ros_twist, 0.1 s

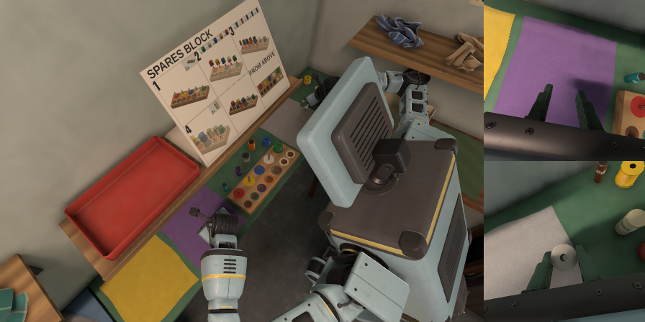R 541 -448 43, 52 -17 -84, -31 -95 0, 37. L 547 306 84, 50 -5 -86, -8 -100 1, 38. Base. Camera 235 456 969, 35 -41 -84, -82 -57 -6

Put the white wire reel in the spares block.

right_twist: {linear: {x: -0.015, y: 0.210, z: 0.018}, angular: {x: -0.01, y: -0.13, z: 0.22}}
right_gripper: {position: 0.026}
left_twist: {linear: {x: 0.000, y: 0.000, z: 0.000}, angular: {x: 0.00, y: 0.00, z: 0.00}}
left_gripper: {position: 0.038}
cmd_vel: {linear: {x: 0.000, y: 0.000}, angular: {z: 0.00}}
